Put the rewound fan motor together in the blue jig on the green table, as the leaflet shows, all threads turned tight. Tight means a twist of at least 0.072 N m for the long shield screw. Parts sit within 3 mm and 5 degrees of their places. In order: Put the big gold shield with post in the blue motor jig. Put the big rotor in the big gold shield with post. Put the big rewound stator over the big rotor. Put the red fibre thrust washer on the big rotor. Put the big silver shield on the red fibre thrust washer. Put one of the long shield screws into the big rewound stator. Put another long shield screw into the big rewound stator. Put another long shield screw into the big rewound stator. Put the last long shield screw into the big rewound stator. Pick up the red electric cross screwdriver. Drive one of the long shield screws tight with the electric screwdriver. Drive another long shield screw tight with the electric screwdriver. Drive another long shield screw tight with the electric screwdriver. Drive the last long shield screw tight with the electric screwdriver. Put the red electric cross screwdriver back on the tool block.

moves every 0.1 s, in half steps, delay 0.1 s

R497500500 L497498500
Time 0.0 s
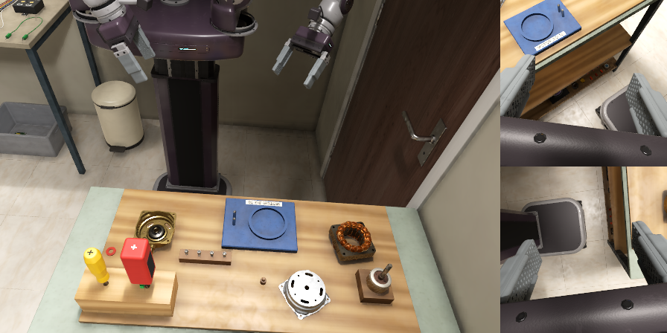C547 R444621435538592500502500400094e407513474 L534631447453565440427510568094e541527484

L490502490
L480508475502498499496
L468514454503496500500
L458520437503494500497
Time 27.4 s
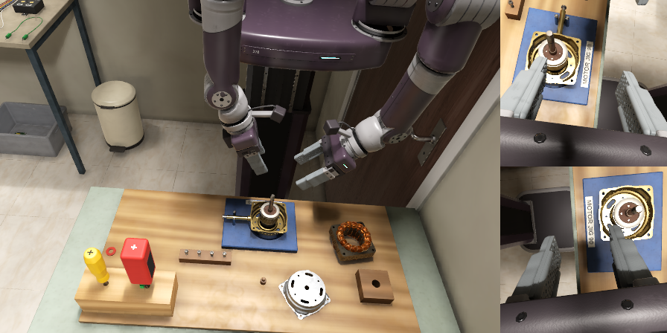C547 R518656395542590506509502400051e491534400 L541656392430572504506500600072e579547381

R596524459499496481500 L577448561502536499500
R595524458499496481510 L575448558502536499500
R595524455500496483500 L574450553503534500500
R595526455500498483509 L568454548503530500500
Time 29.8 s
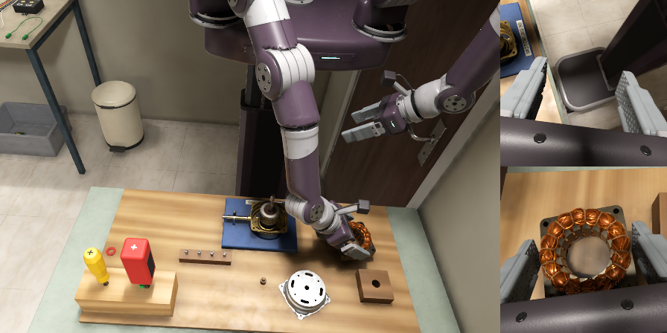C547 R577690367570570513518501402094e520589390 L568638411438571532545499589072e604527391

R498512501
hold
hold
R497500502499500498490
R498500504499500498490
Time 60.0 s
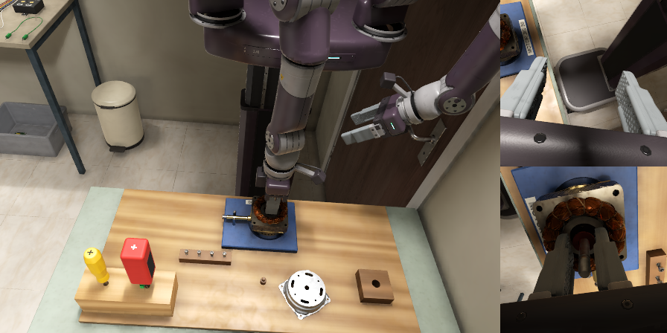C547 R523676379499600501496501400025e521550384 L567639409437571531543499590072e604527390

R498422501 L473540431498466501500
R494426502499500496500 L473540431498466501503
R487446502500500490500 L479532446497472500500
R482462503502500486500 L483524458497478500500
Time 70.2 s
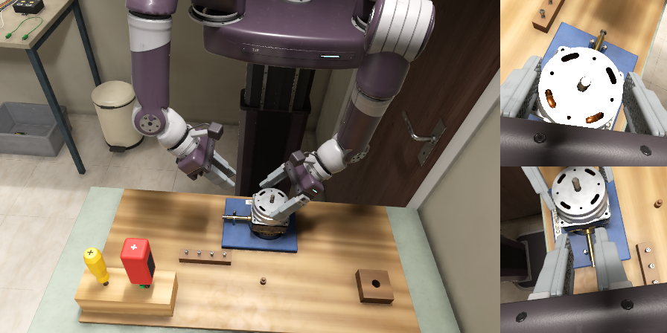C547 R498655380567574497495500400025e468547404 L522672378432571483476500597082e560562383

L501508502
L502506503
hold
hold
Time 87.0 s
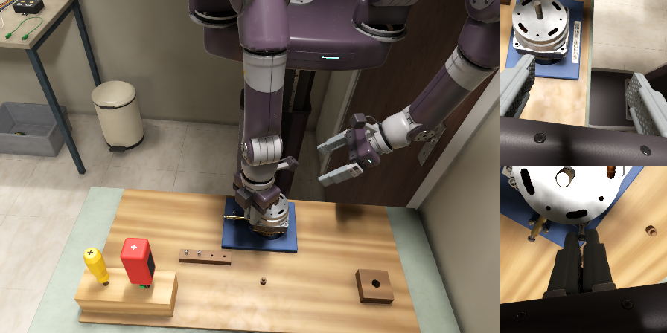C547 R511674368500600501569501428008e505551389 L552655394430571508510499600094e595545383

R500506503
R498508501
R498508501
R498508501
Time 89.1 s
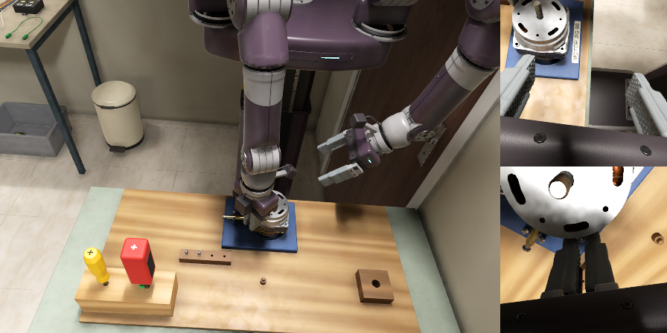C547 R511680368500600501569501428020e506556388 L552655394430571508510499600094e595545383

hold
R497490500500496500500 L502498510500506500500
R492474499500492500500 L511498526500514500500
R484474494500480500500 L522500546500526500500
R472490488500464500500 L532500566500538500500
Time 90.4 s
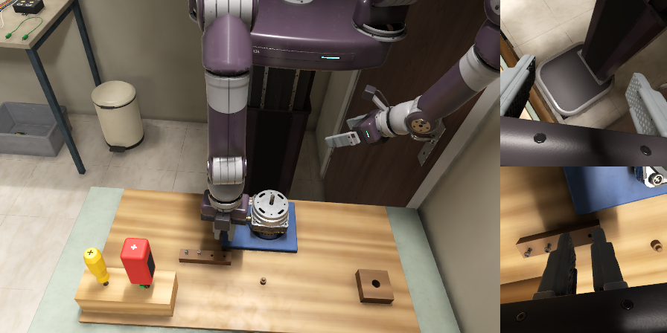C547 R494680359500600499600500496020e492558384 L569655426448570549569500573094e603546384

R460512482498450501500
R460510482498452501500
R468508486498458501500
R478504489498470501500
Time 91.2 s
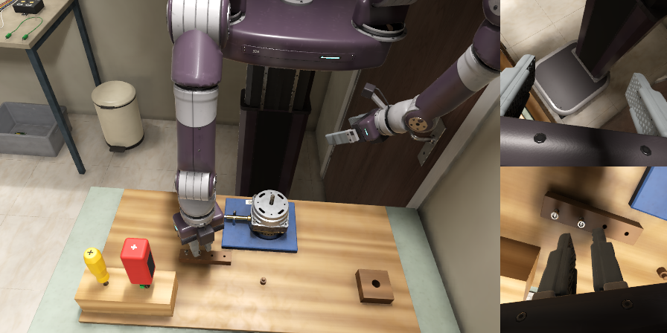C547 R482684353500600498588500548020e484563382 L569655427451570551571499570094e603546384

hold
hold
hold
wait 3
R498514501
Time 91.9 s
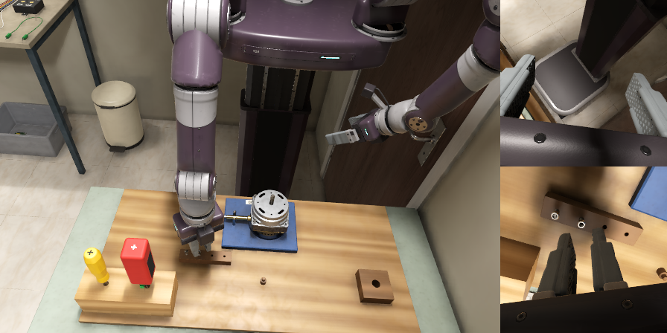C547 R482684353500600499588500548020e484563382 L569655427451570551571499570094e603546384

R499530498
R499534498
R500528500500500500500
R500516503
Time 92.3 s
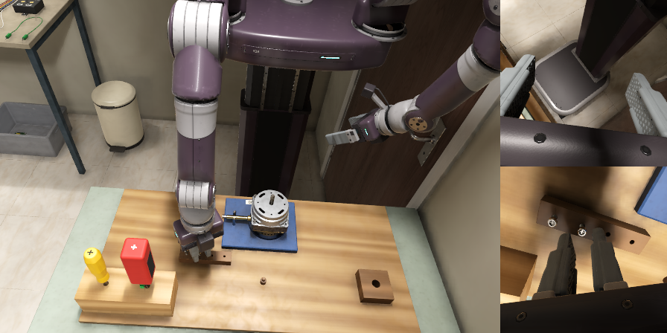C547 R482690352501600499588500548020e484569381 L569655427451571551571499570094e603546384

hold
hold
R498498501500500500480
hold
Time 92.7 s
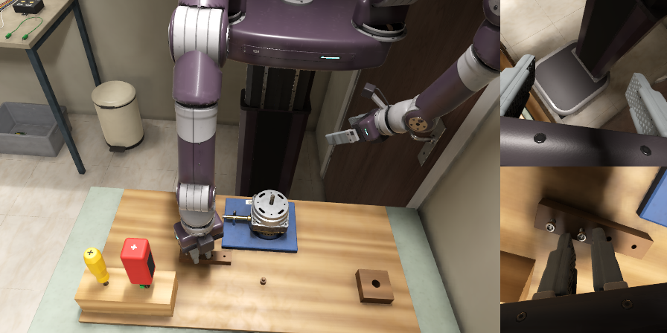C547 R482692352500600499588500548018e484571381 L569655427451571551571499570094e603546384

hold
hold
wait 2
R501476502
R501452502
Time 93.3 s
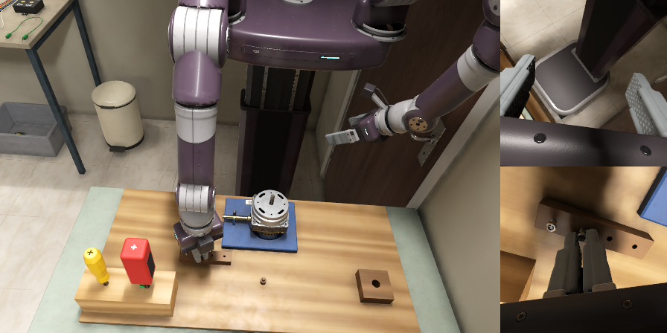C547 R482691352500600499588500548008e483571381 L569655427451570551571499570094e603546384

R507432500
R518426497500498500500
R545436488502494499500
R574454480503490500500
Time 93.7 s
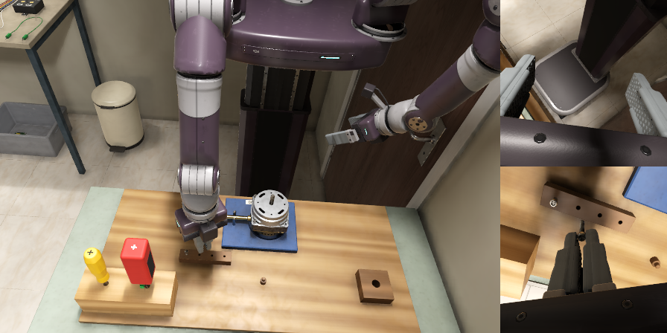C547 R485677351500600498587501549008e485558382 L569655427451570551571499570094e603546383

R592472477503488500500
R599486484502488499500
R603492501499486498500
R601490519499486498500 L498498504
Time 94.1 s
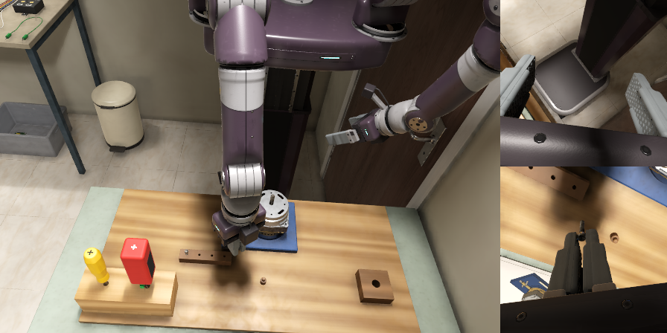C547 R502672347500600500583500555008e497555382 L569655427451570551571499570094e603546383

R595490541500486497500
R587490558502486499500
R574492568502488499500
R562494571502490499500
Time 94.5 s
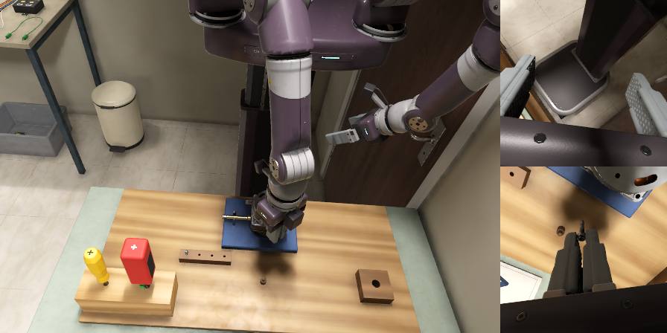C547 R525670356499600499576501565008e511552387 L569655427451570551571499570094e603546384

R547496560502492499500
R530496543502494499500
R512498524502496499500
R503498508
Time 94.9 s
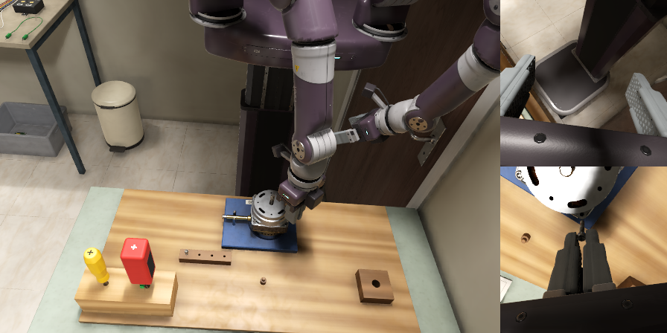C547 R534670367499600500573500569008e520549393 L569655427451570551571499570094e603546383

hold
hold
hold
R497500502
R495504503496500498500
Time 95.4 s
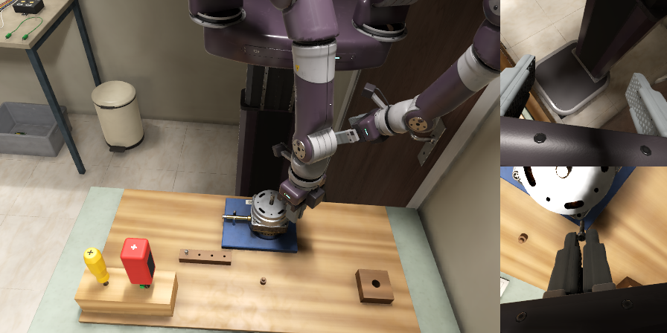C547 R535669367500600500572500569008e520549393 L569655427451570551571499570094e603546383

R495506503495500496500
R492506503495500496500
R492506503
R495508503497500500500
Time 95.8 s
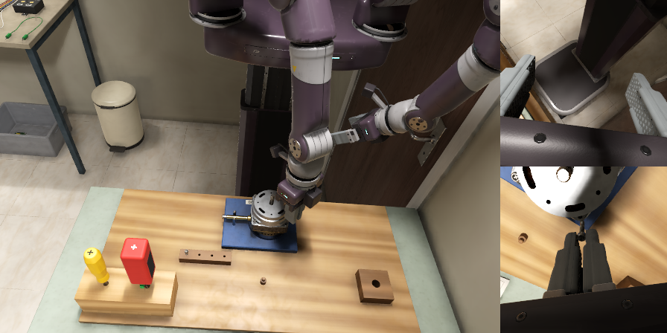C547 R534671367502600497572500569008e519550394 L569655427451570551571499570094e603546384

R498508504
R500504503
R498502501
R498504501
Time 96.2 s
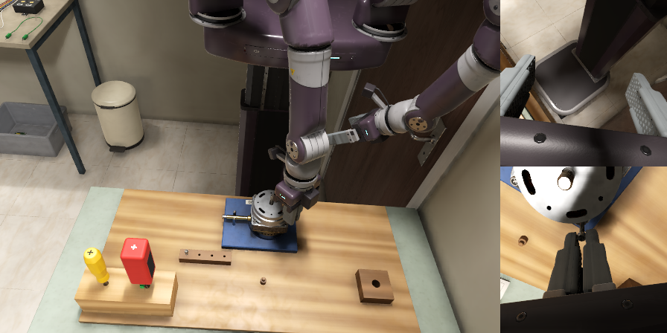C547 R533673368502600496572501569008e519551393 L569655427451570551571499570094e603546384

R498504501
R497504502
R497504502
R498506501
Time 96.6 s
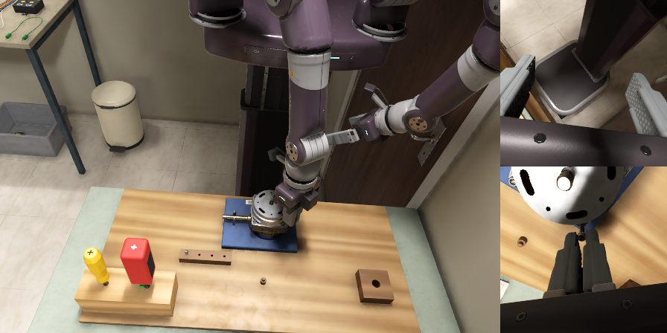C547 R533674367502600496572501569008e520552393 L569655427451570551571499570094e603546384

R498508501
R500508503
R498508504
R498508504
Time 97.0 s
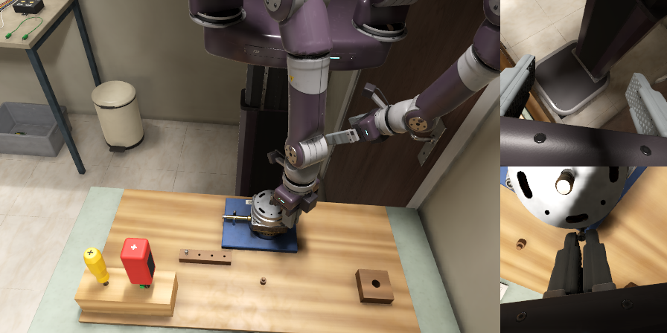C547 R533676367502600496572501569008e520554393 L569655427451570551571499570094e603546384

R498508501
R498508501
R497508502
R498508504
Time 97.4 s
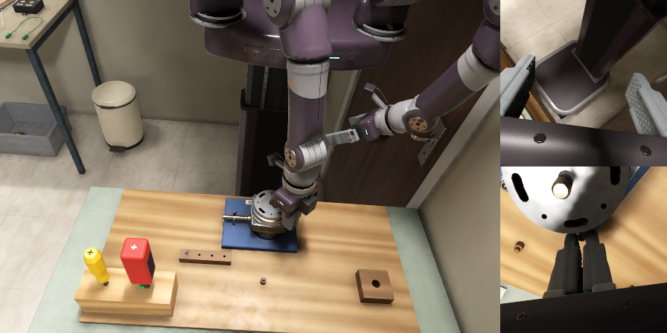C547 R533678367502600496572501569008e520556392 L569655427451570551571499570094e603546384

R500506503
hold
hold
hold
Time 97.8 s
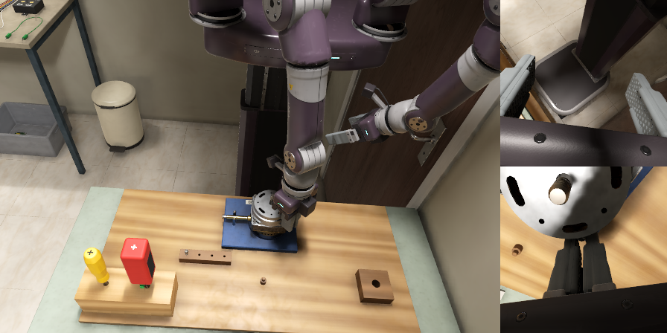C547 R533680368502600496572501569008e520557392 L569655427451570551571499570094e603546384

hold
R497500502500500500512
hold
R498494501
R500474503
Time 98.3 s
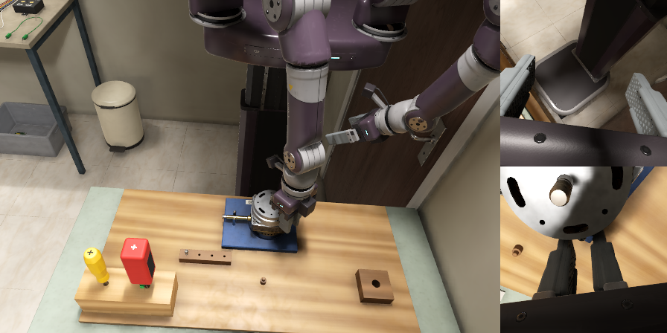C547 R533680368502600496572501569020e520558392 L569655427451570551571499570094e603546384

R497452502
R491434501500494500500
R480426499500486500500
R459442494500470500500
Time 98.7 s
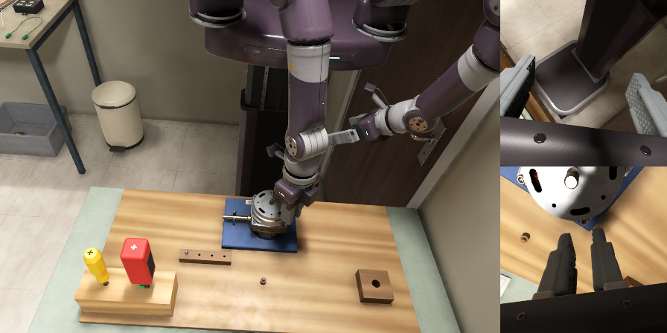C547 R532668367502600496570501571020e519549394 L569655427451570551571499570094e603546383

R440470491501456502500
R430500488501448504500
R428520487500446503500
R428528487500446503500
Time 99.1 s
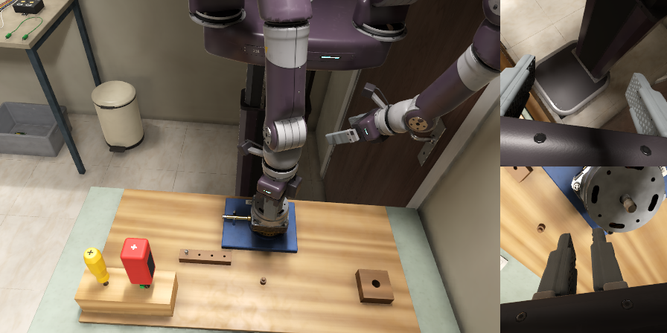C547 R520664365503600497542502591020e510542393 L569655427451570551571499570094e603546383

R426532488500444503500
R424532490500444503500
R424532490498446504500
R426532488498446504500
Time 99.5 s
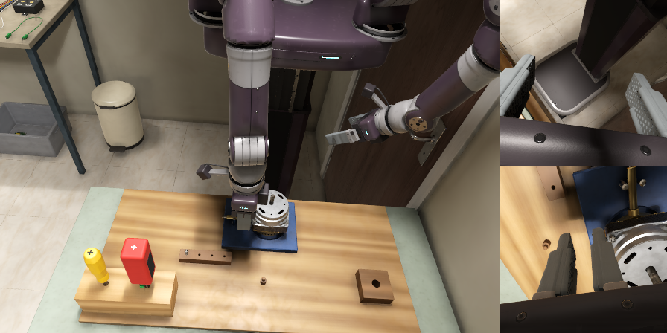C547 R506670362503600499507501600020e500548388 L569655427451570551571499570094e603546384

R426532488498444504500
R426532488500444503500
R428532487500446503500
R430530488498448504500
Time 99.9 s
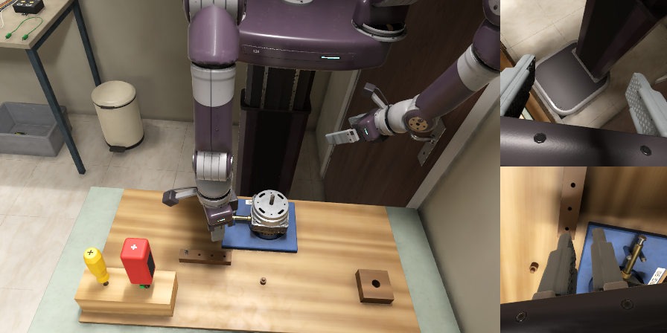C547 R489678359502600500461501592020e489555385 L569655427451570551571499570094e603546384

R434528490498450504500
R448522492500462503500
R465514495498474501500
R482506498498486501500
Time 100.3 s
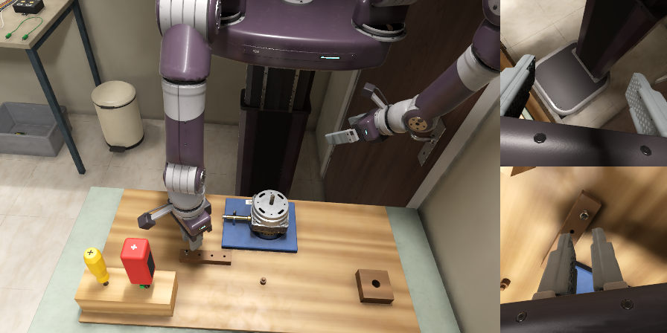C547 R477684356501600500434501575020e480562384 L569655427451571551571499570094e603546384

hold
hold
hold
hold
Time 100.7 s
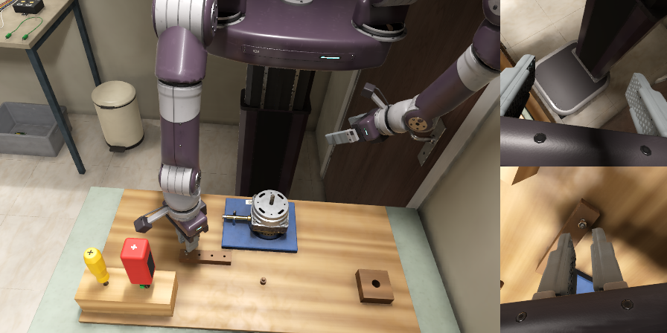C547 R475684356501600499431501572020e478563384 L569655427451570551571499570094e603546384

R501514504
R503530505
R502534503
R501530502
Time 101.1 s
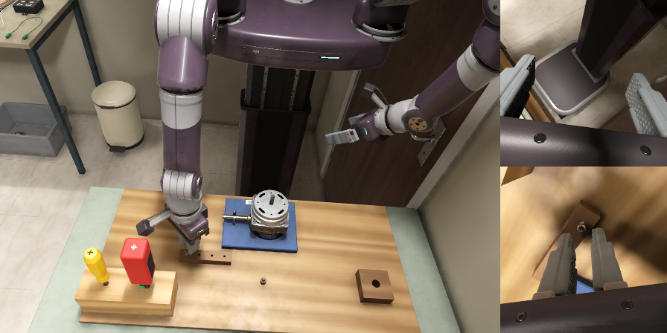C547 R476689357501600500431501572020e479566383 L569655427451571551571499570094e603546384

R498516501
hold
hold
R501498502498500501480
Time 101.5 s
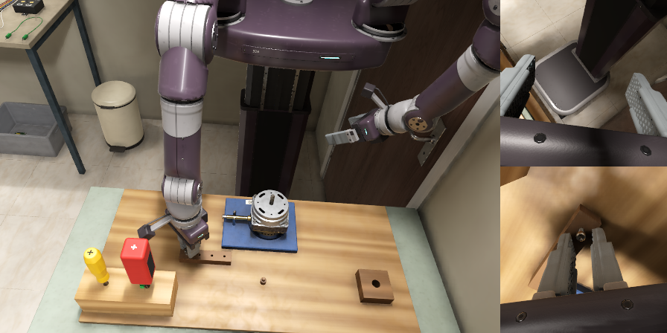C547 R476692357501600499431501572020e478570383 L569655427451571551571499570094e603546384

hold
hold
hold
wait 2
R498476501
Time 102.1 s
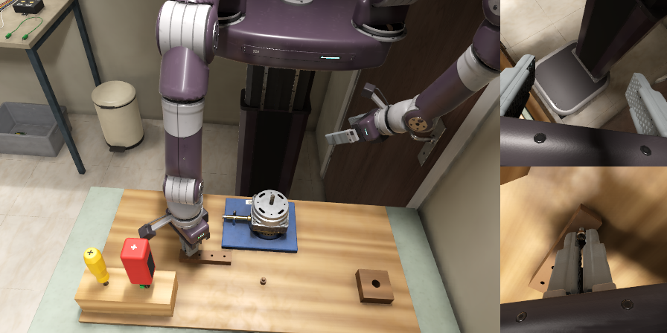C547 R476692357500600499431501572008e479570383 L569655427451570551571499570094e603546384

R500452503
R505434511
R511426522e508430519 Le498500501
R523428540
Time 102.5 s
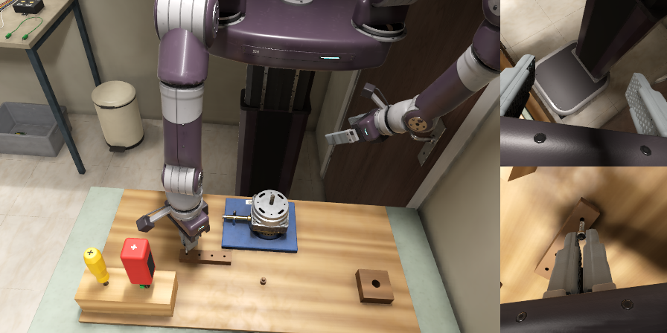C547 R476683357500600498431502572008e479561384 L569655427451570551571499570094e603546384

R538442561
R550460578
R556472583
R565476579
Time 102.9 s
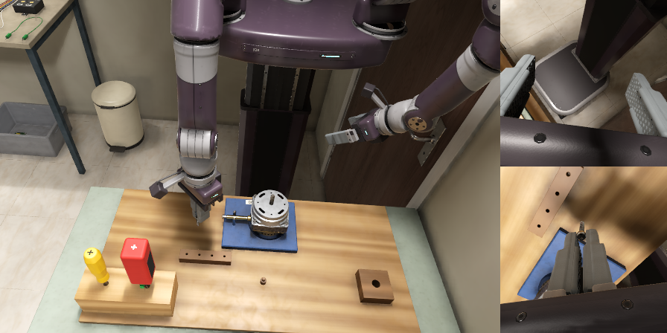C547 R483671369500600498431501572008e484547390 L569655427451570551571499570094e603546384

R575476572
R581476563503500500500e566474539
R588476553
R596474543
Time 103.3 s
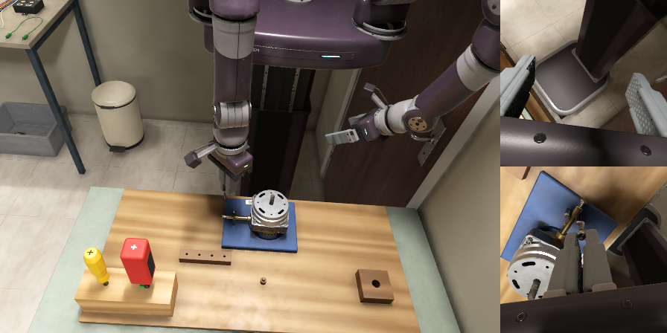C547 R499666384500600499431501572008e497540398 L569655427451570551571499570094e602546384

R600476535
R600480525
R600486513
R589512508
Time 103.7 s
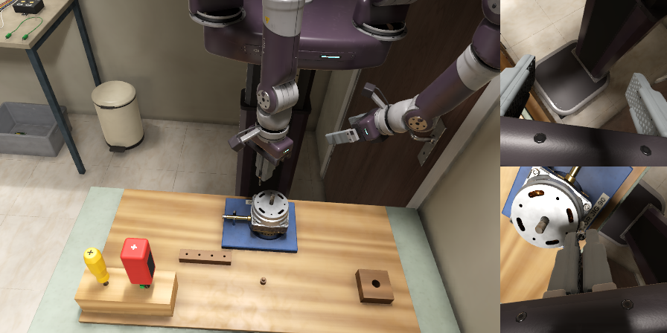C547 R520660391498600498431500572008e512536407 L569655427451571551571499570094e602546384

R571538507
R541546506
R515540504
R502522503
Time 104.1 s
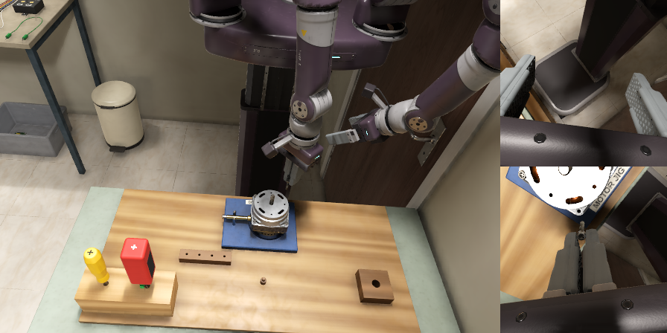C547 R535667391498600499431499572008e522542408 L569655427451570551571499570094e602546384

R498506504500500500500
hold
hold
hold
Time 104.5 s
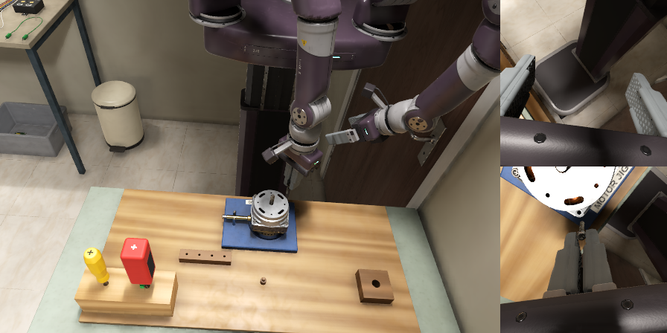C547 R535670391499600500431500572008e523545407 L569655427451570551571499570094e602546384

R498500501
R497502500
R495506496
R495508496
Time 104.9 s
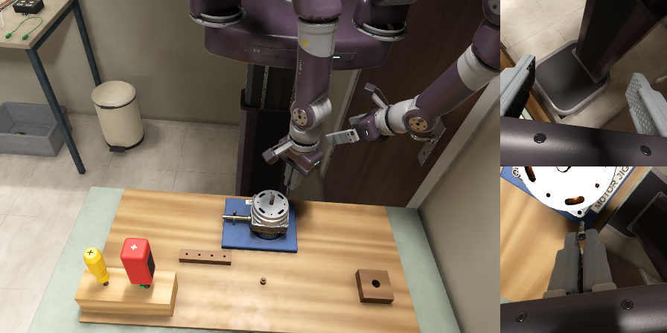C547 R535670391499600500431499572008e523546407 L569655427451570551571499570094e603546384

R497508495
R497508495
R496508498
R496506501
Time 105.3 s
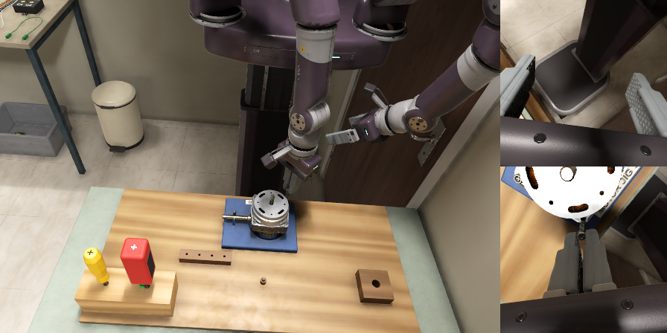C547 R534672390499600500431499572008e523548406 L569655427451570551571499570094e602546384

R498504501
R500504503
R500504503
R497506502
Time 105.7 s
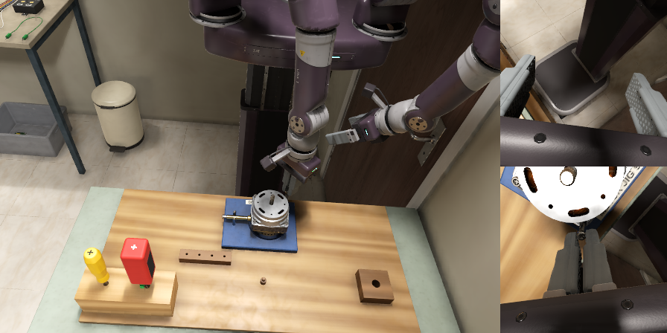C547 R534674390499600500431499573008e523549405 L569655427451570551571499570094e602546384

R497506502
R498504501
R498506501
R497508502
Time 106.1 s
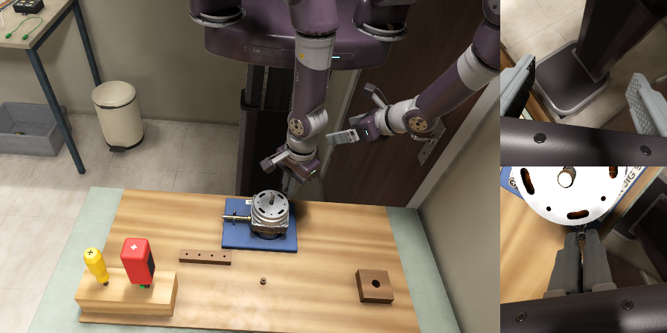C547 R534675390499600500431499572008e524551405 L569655427451570551571499570094e602546384

R498508504
R500508503
R500510503
R497510502
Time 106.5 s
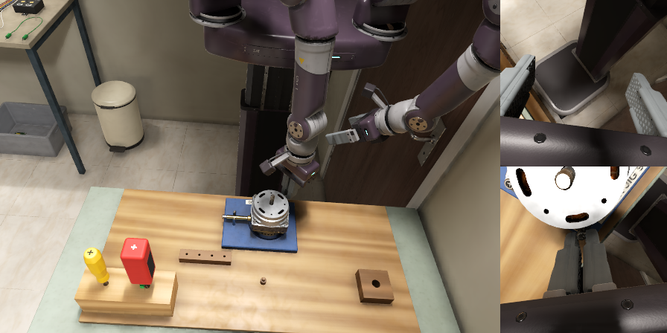C547 R534677390499600500431499572008e524553405 L569655427451570551571499570094e602546384

R497510502
R498508501
R500508503
hold
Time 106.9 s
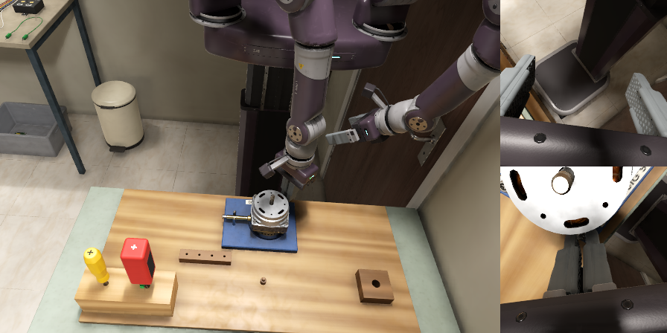C547 R534680390499600500431499572008e524555404 L569655427451570551571499570094e602546384

R498500501497500500500
R498498501500500500500
hold
hold
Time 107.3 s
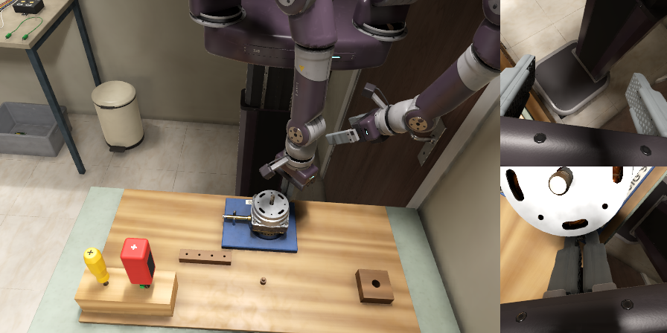C547 R534680390498600500431499573008e525556404 L569655427451570551571499570094e603546384

hold
hold
hold
R498498501497500500512
hold
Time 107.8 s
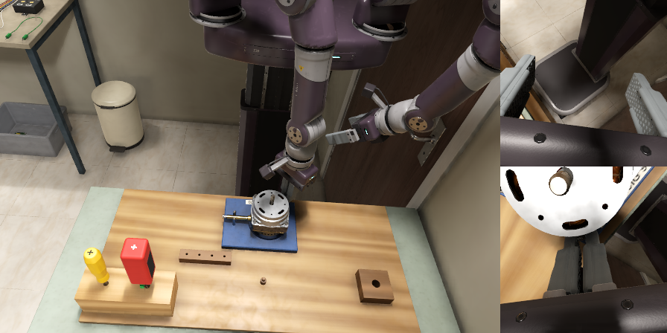C547 R534680390499600500431499572008e525556404 L569655427451570551571499570094e602546384

hold
hold
R498496501
R497478502
R498456504
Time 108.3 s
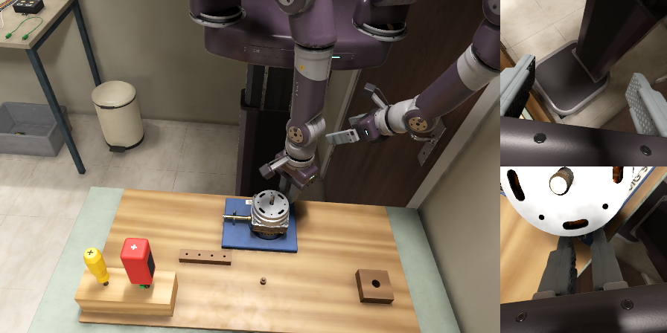C547 R534680390499600499431500572020e524555405 L569655427451570551571499570094e602546384

R498436504
R497422502
R492416499501502502500
R484416491503504500505
